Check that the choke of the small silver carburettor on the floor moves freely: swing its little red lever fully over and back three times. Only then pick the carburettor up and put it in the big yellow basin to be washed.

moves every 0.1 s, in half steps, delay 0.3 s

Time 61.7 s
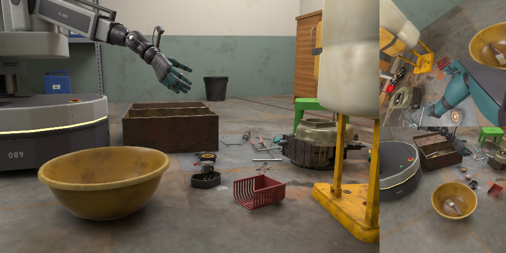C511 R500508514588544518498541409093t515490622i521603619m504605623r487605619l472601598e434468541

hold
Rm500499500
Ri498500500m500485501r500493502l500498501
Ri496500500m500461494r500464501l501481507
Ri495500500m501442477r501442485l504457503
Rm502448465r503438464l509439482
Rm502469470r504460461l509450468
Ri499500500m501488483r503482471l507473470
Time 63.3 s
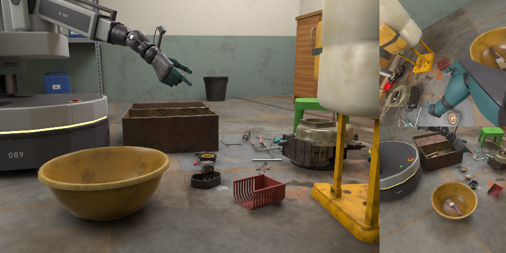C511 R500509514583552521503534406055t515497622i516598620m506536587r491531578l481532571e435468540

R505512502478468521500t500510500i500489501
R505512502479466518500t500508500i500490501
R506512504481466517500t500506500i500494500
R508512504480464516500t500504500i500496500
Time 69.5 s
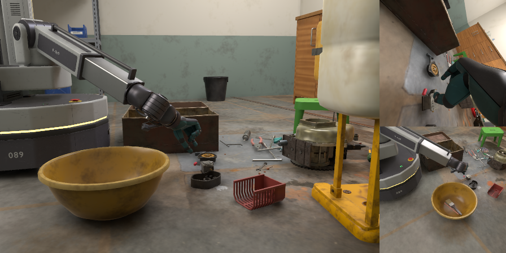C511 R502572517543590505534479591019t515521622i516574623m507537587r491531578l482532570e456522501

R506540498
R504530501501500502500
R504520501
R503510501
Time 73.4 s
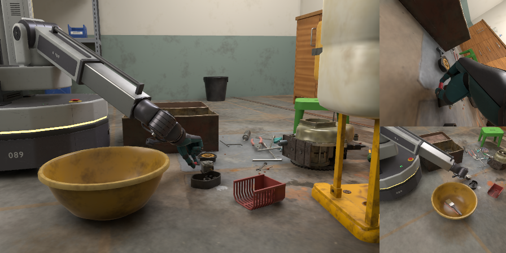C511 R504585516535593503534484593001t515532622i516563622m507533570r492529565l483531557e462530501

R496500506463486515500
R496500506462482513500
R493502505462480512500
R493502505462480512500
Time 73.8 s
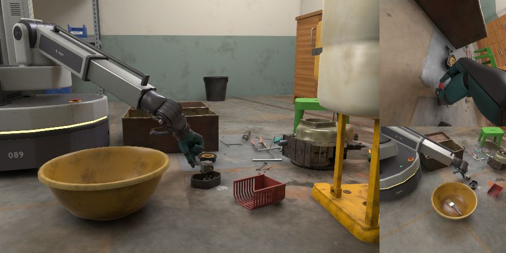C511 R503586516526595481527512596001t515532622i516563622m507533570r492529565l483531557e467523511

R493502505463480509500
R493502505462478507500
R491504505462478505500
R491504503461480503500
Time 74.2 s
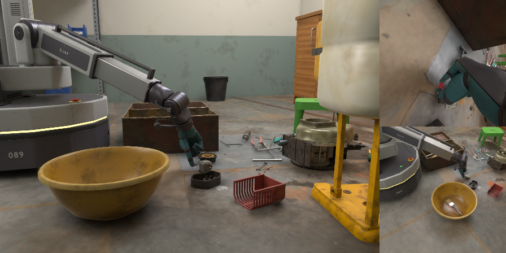C511 R501586516523588459510540591001t516532622i516562622m507533570r492529565l483531557e470520523

R491506503461482503500
R493506505460484502500
R492508503460484502500
R492508503460486500500
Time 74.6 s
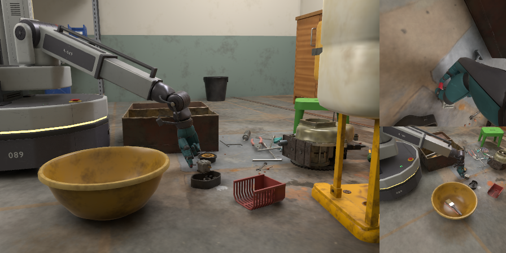C511 R500586516529574439495565576001t516532622i516562622m507533570r492529565l483531557e469521536

R495506504463492498500
R497506503470496498500
R499506503478498499500
R499504503487498498500
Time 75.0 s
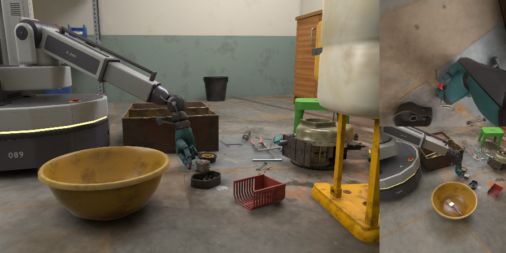C511 R499586516536553423488584553001t516532622i516562622m507533570r492529565l483531557e466526548

R499502503493500498500
hold
hold
hold
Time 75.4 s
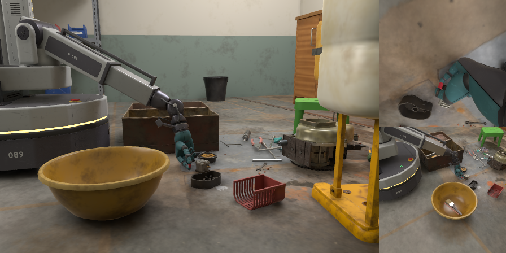C511 R499587516538541417489591540001t516532622i516562622m507533570r492529565l483531557e465529553

R499500498505500502500t501517494i502487497r499500498
R499500498514500503500
R499498498522500503500
R499496496529500503500
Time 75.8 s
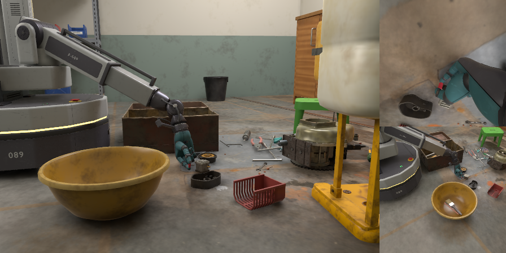C511 R499587516538541417489591540001t516532622i516562622m507533570r492529565l483531557e465529553

R501494496537500504500
R500494494544500505500
R502494493551500505500
R501494491553500505500
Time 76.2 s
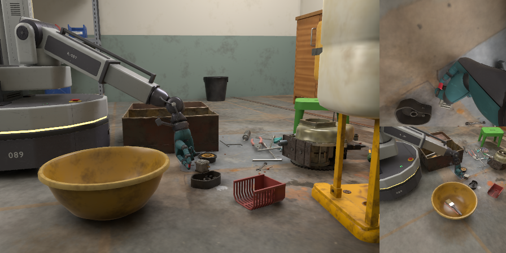C511 R498587516537556426487582556001t516531622i516562622m507533570r492529565l483531557e466523543

R501494491554500504500
R503496490556500503500
R502496489557500505500
R502498487557500505500
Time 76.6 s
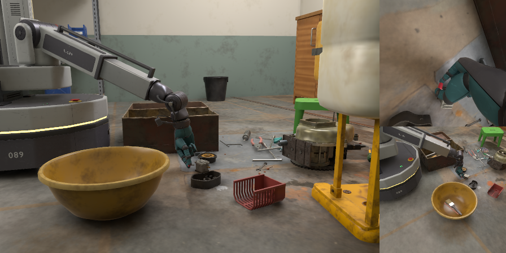C511 R498586516534581452484555582001t516531622i516562622m507533570r492528565l483531557e468520525

R502500487557500505500
R500500489555500506500
R501502491548500504500
R501502491539500503500
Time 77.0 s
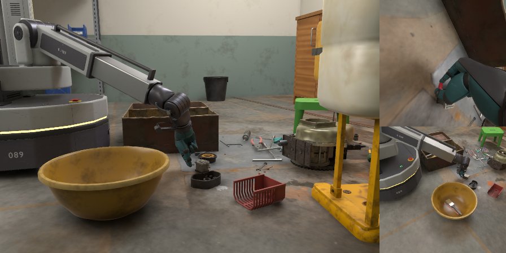C511 R499585515532594490484516597001t516531622i516562622m507533570r492528565l483531557e472524503

R500502494529500503500
R501502496518500502500
R500502500501500502500
R499502504483500500500
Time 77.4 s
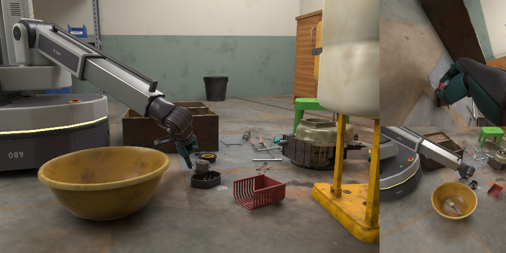C511 R499585514529593521484483597001t516531622i516562622m507533570r492528565l483531557e474532490

R498500507470500498500
R498500507461500497500
R499500509452500496500
R500500511444500497500
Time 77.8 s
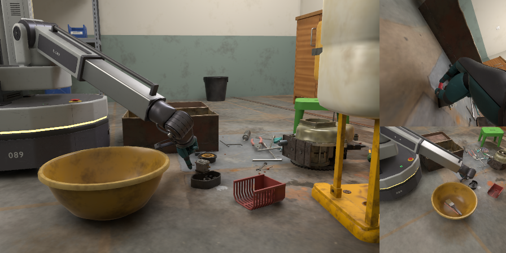C511 R499586514529594517484487598001t516531622i516562622m507533570r492528565l483531557e473530494

R500502513441500496500
R500504511441500496500
R497506510441500496500
R498506511443500495500
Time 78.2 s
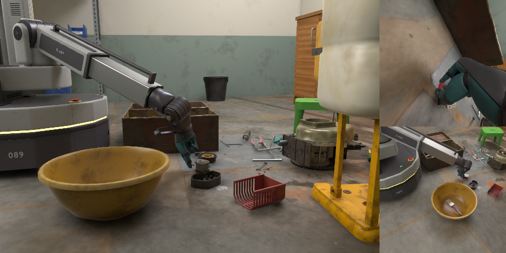C511 R499586515532593482484524596001t516531622i516562622m507533570r492528565l483531557e470521513

R500506511443500495500
R501508508446500496500
R498508507450500497500
R498508507454500497500
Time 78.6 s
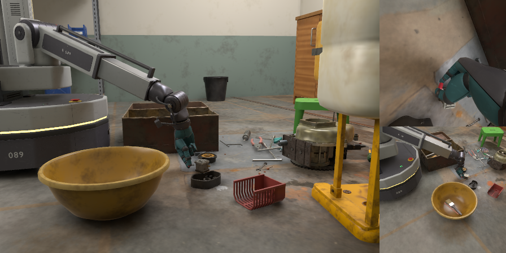C511 R498586516535576445485563577001t515531622i516562622m507533570r492528565l483531557e467521534

R500508506463500496500
R501506504470500498500
R501506502478500499500
R499504503485500499500
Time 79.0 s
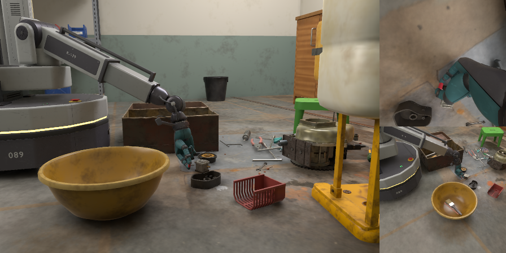C511 R498587516537551422487586550001t516531622i516561622m507533570r492528565l483531557e465527550

R501502502491500499500
hold
hold
hold
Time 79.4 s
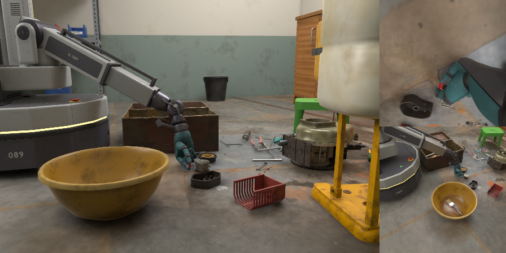C511 R498587516538538416488592536001t516531622i516561622m507533570r492528565l483531557e465530555

R498500501506500500500
R497498499515500501500
R499496498524500502500
R501496496530500502500
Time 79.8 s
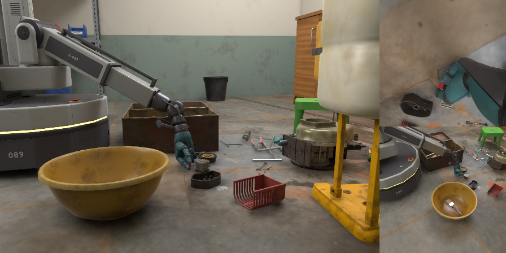C511 R498587516538539416488592538001t516531622i516561622m507533570r492529565l483531557e465530554

R501496496537500504500
R501494496544500503500
R502494493550500503500
R501494491553500505500
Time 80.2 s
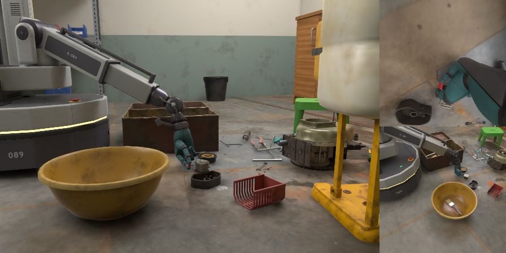C511 R498587516537557427487581557001t516531622i516561622m507533570r492528565l483531557e466524545

R501494491557500505500
R502496489559500504500
R502496489559500504500
R502498489557500505500
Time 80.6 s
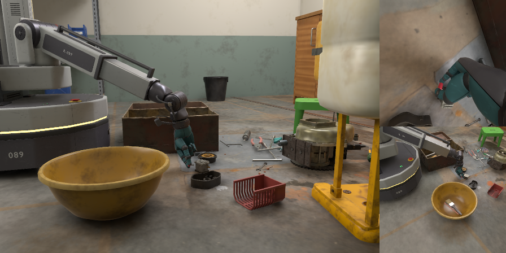C511 R498586516534582454485553583001t516531622i516561622m507533570r492529565l483531557e468520526

R502498489557500505500
R502500487555500506500
R500502489548500504500
R501502491541500502500
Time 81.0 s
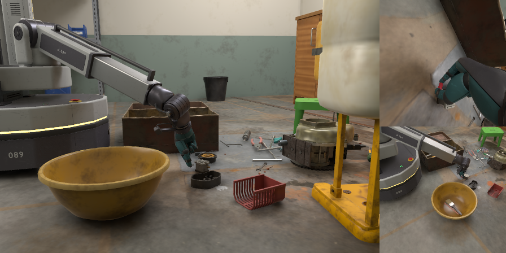C511 R498585515532595492484513598001t516531622i516561622m507533570r492529565l483531557e471524505

R500502494530500502500
R501502496518500502500
R500502500501500502500
R499500504485500499500
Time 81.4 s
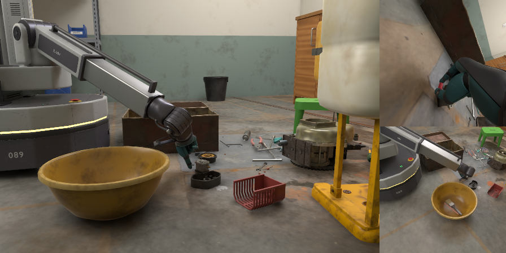C511 R499585514530593521484483597001t516531622i516561622m507533570r492528565l483531557e473532490

R498500507471500497500
R498500507461500497500
R499500509451500499500
R500502511444500497500
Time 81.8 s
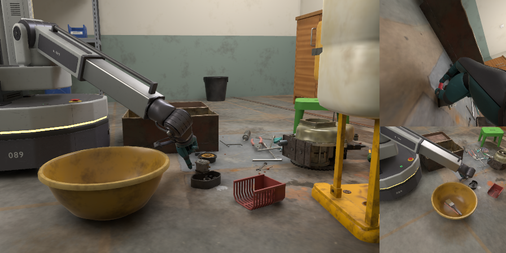C511 R498585515530594513484492598001t515531622i516561622m507533570r492528565l483531557e473529494

R500502511443500495500
R500504511443500495500
R500506511441500496500
R498506511442500497500
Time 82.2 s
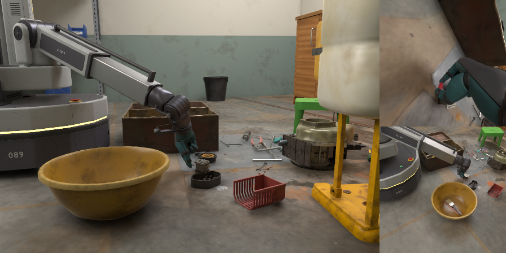C511 R498586515533591476484530594001t515531622i516561622m507533570r492528565l483531557e470521513

R499506509444500497500i502489497
R499508509447500495500
R499508509452500496500
R500508506454500497500
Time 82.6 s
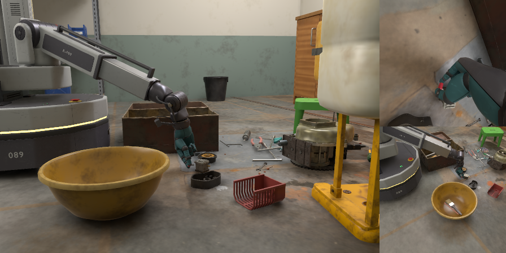C511 R498586516535572441485567573001t515531622i516561622m507533570r492528565l483531557e467521535

R499508504461500497500
R499506504470500498500
R499506504478500499500
R501504502485500499500
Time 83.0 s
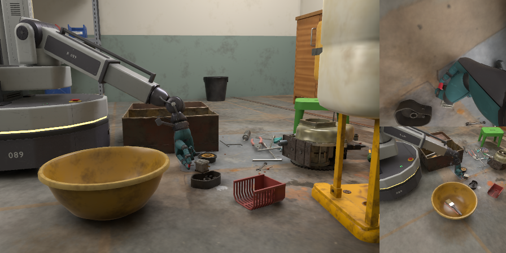C511 R498587516537548420488587547001t516531622i516561622m507533570r492528565l483531557e465527550

hold
R500502500497500499500
hold
hold
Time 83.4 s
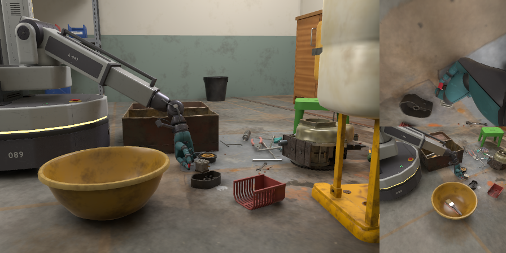C511 R498587516538538415488592536001t516531622i516561622m507533570r492528565l483531557e465530555

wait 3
R499502498
Rt501518493
hold
hold
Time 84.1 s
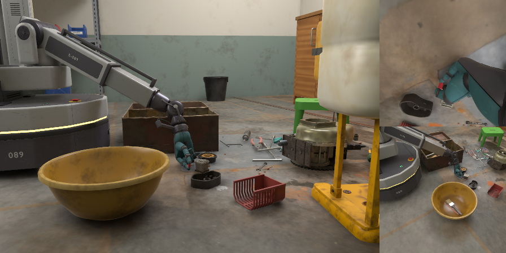C511 R498587516538537415489593536001t516531622i516561622m507533570r492528565l483531557e465530555

R500500500507500502500
R500498500514500503500
R502496499522500503500
R501496497530500502500
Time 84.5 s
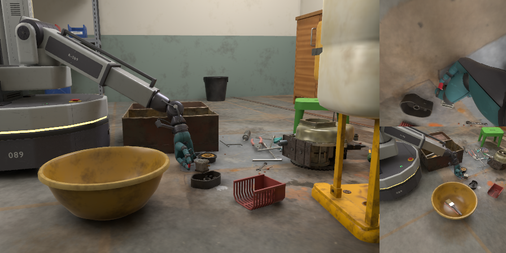C511 R498587516538538416489592537001t516531622i516561622m507533570r492528565l483531557e465530554

R501496496537500504500
R501494496544500503500
R502494493550500503500
R501494491553500505500
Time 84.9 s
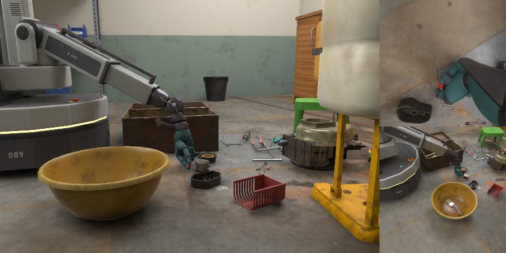C511 R498587516537554424487584553001t516531622i516561622m507533570r492529565l483531557e466524545

R503494490555500506500
R502496489557500505500t503519493i501490498
R502496489559500504500
R502498489559500504500
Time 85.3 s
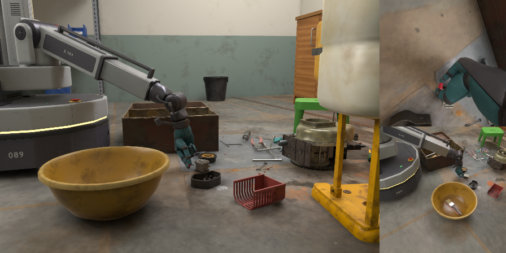C511 R498586516535579449485558580001t515531622i516561622m507533570r492529565l483531557e468520527

R500500487557500505500
R500500487555500506500
R500502489548500504500
R501502491539500503500
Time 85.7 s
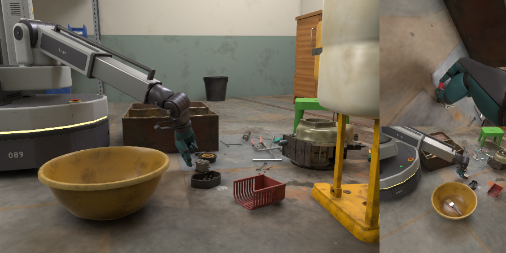C511 R499585515532594487484518597001t516532622i516562622m507533570r492528565l483531557e471524505

R500502494529500504500
R501502496520500503500
hold
Ri501488497
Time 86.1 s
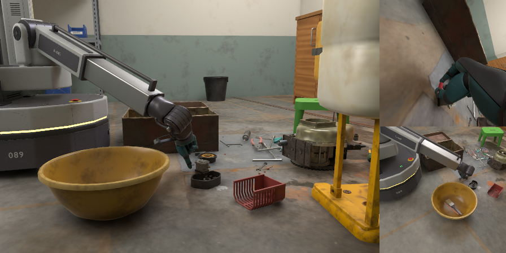C511 R499585515530594519484486598001t516532622i516562622m507533570r492528565l483531557e473532491

hold
hold
R500500500i502485496
hold
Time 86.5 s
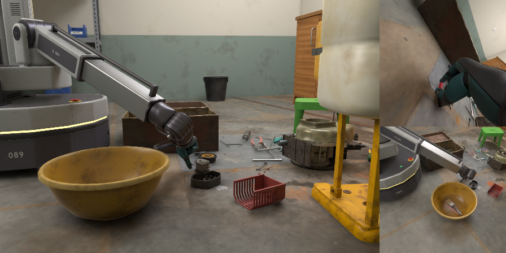C511 R499585514529593525484479597000t516533622i516564622m507533570r492528565l483531557e474533489

hold
R501500502
hold
hold
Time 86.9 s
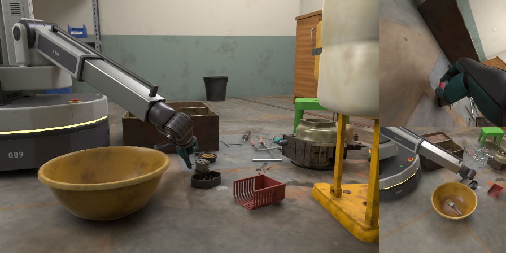C511 R499585514529593525484479597000t516534622i515564622m507533570r492528565l483531557e474533489

hold
Rt501508497i501493499r500500499
Rt499500500i500501500r500500501l500500501
Rt500499500r499500500l499500500
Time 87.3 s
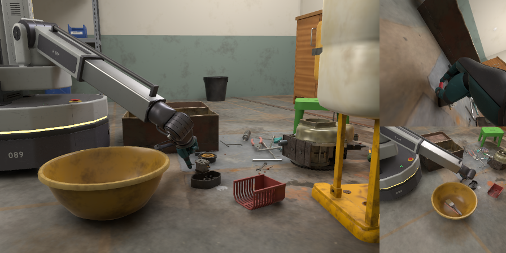C511 R499585515529593524484480597000t516534622i515564622m507533570r492529565l483531557e474533489

Rr500500499l501500500
Rt500499500i500500499r500500499l501500500
Rt500499500i500501500l501500500
Rt501495500i500505500m500500501r500500501l500500501
Rt500487500i500511500m500502505r500501506l500501505
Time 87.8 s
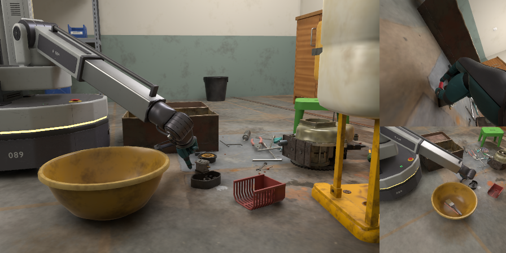C511 R499585515529593525484479597003t515532622i515566623m507533570r492528565l483531557e474533489

Rt500486500i500514500m500501510l500500505
Rt499486500i499514500m500500510l500501509
Rt500488500i500512500m499501509r499502507
Rt500492500i500506500m499502507r499502506l499501505
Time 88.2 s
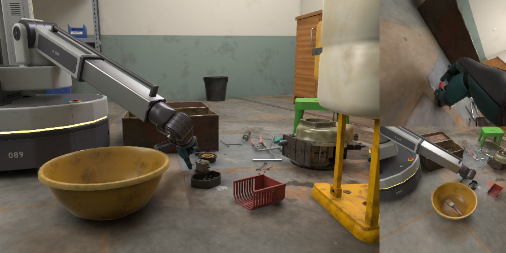C511 R499585515529593525484479597015t516524622i515573623m507534573r492529568l483531559e474533489

Rm500501503r500501503l499501504
Ri500499500m500501503r500501502l500501502
Ri500498500m500501502r500500502l500501504
hold
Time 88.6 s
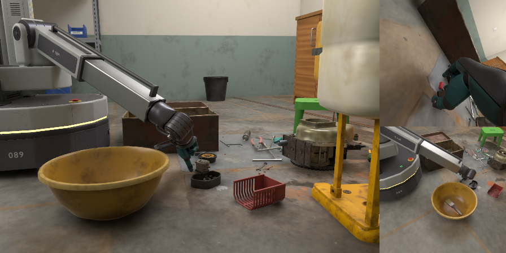C511 R499585515529593525484479597035t515511622i515587623m506535584r491531576l482532566e474533489

R500496500r500500501
R498488501498502501500
R498488501492506503500
R499494503487512505500
R502500506482518504500
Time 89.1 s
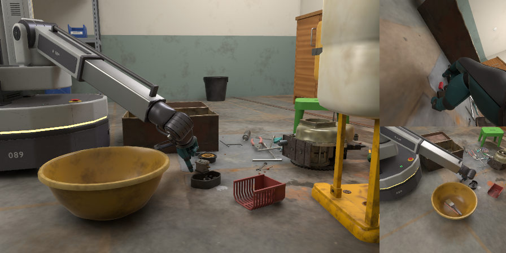C511 R499585515529593524484479597036t515510622i515585623m506536586r491531578l482533570e474532489

R503506508476524504500
R505508507472528504500
R502506506469532503500
R502500506468536501500
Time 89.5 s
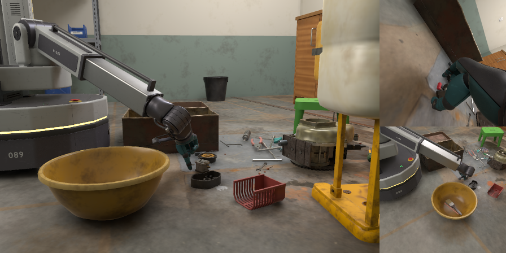C511 R499584515528595511495490599036t515510622i515585623m506536586r491531579l482533570e470528496

R501490508469538496500
R498474511475540494500
R496452518482542492500
R506452521487542488500
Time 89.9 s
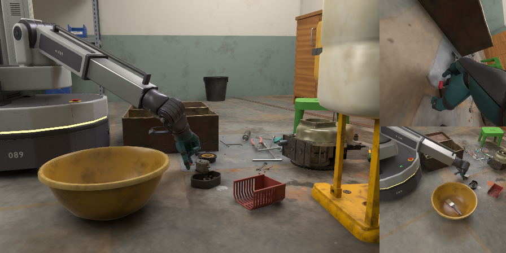C511 R499585515525595482520513597036t515510622i515585623m506536586r491531579l482533570e464522510

R523468517488542485500
R535486509489536483500
R537498504489530481500
R532502501489524483500
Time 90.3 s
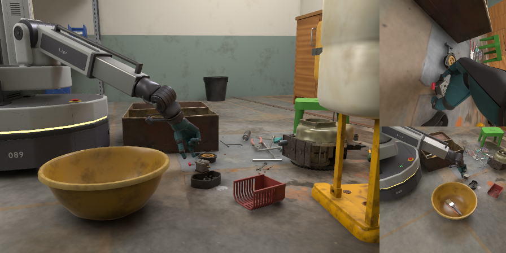C511 R500576518523590463550522584036t515510622i515585623m506536586r491531579l482533570e457514524

R526502501490516484500
R517502500494510489500
hold
hold
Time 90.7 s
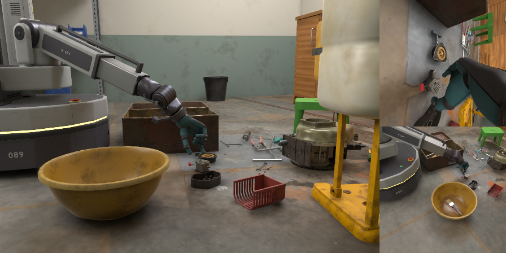C511 R507575518525584451570520569036t515510622i515585623m506536586r491531579l482533570e458516531

R500502500
hold
hold
R502508499
R502518499497502499500
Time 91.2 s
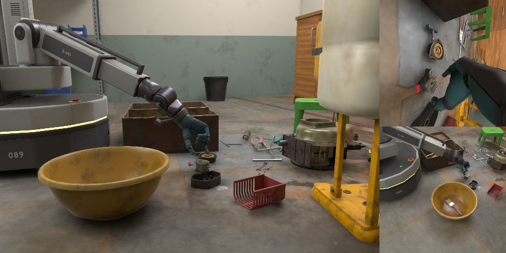C511 R509575518526582449572519567036t515510622i515585623m506536586r491531579l482533570e458517532

R503526497
R503528497500502500500
R502530495500502500500
R502528495
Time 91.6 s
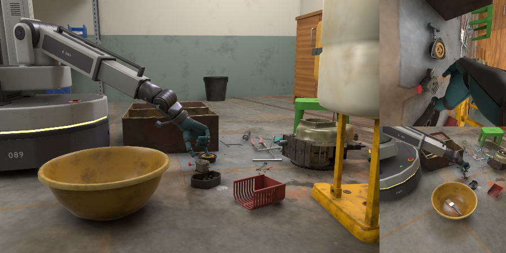C511 R509579518526581448573519566036t515510622i515585623m506536586r491531579l482533570e458520532

R503522497500502500500
R501516497
R500510500
hold
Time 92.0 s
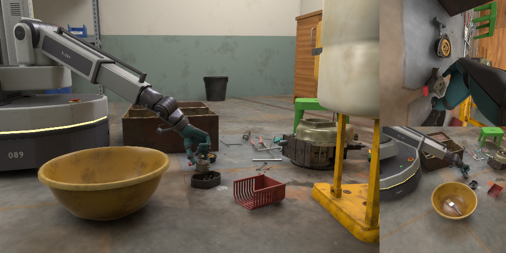C511 R510585517525581448574519565036t515510622i515585623m506536586r491531579l482533570e459525532

R500500500
hold
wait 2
Rt500503500i500493500
Rt500504500i500491500
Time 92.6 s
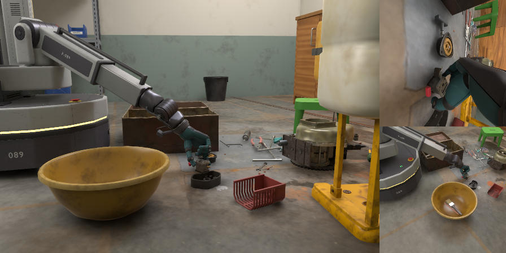C511 R510586517525581448574519565036t515510622i515585623m506536586r491531579l482533570e459526532

hold
Ri500494500
Rt499502500i499495500
hold
Rt500503500
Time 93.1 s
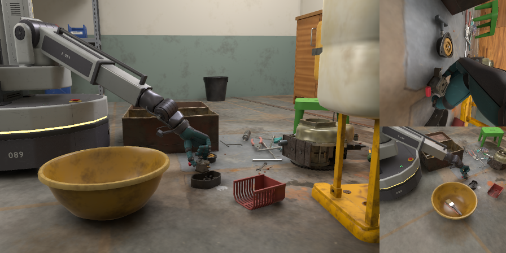C511 R510586517525581448574519565028t515514622i516576623m506536586r491531579l482533570e459526532

Rt500504500i500497500
Rt500504500
Rt500504500
Rt500504500i500497500
Rt500505500
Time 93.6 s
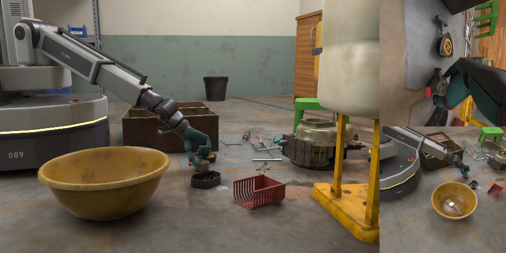C511 R510586517525581448574519565022t515517622i515571623m506536586r491531579l482533570e459526532

Rt500505500i500502500
Rt500501500i500499500
Rt501509498i502490499m500500498r500499497l501499499
Rt502517495i503480496m500498496r500499496l501499496
Rt502522493i503476494m500498496r500499496l502499496
